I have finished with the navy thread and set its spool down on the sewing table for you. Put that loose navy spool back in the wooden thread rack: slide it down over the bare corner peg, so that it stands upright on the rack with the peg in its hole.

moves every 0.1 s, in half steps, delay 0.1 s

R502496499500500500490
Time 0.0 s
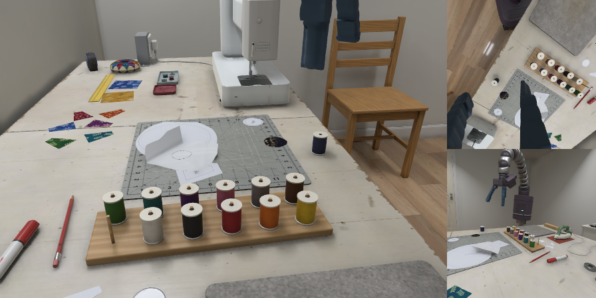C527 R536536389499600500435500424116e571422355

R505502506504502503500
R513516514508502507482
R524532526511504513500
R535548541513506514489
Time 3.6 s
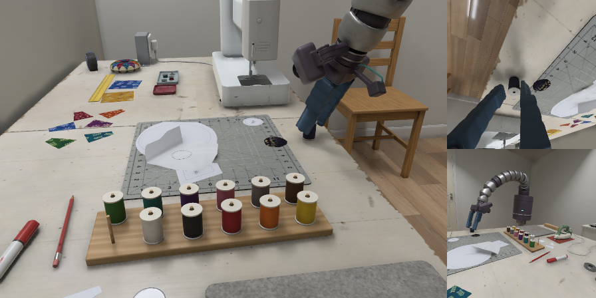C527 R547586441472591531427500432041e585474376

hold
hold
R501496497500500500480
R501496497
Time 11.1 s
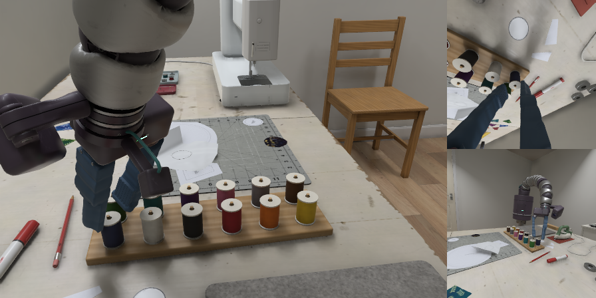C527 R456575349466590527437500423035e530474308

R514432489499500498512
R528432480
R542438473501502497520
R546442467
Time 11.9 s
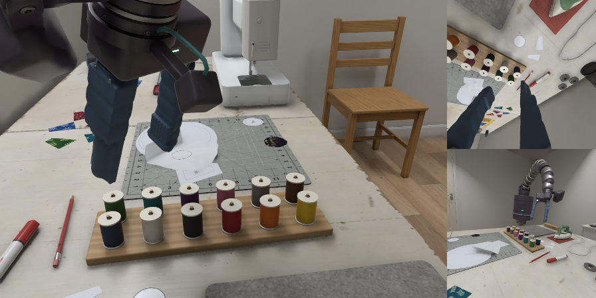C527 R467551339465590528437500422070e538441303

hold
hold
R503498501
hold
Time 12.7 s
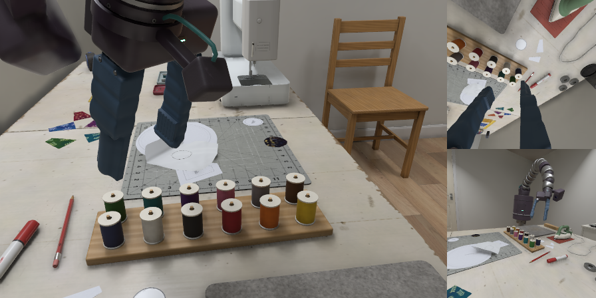C527 R469549338467590528437501423070e538439303

hold
hold
hold
hold
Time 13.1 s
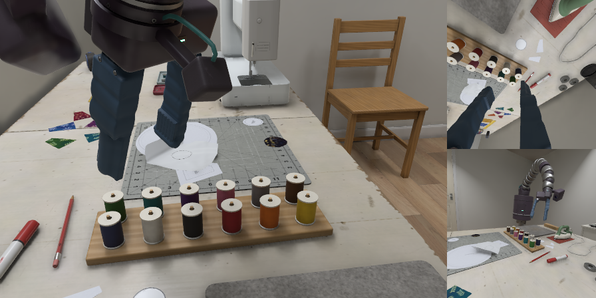C527 R469549338467590528437501423070e538439303

done
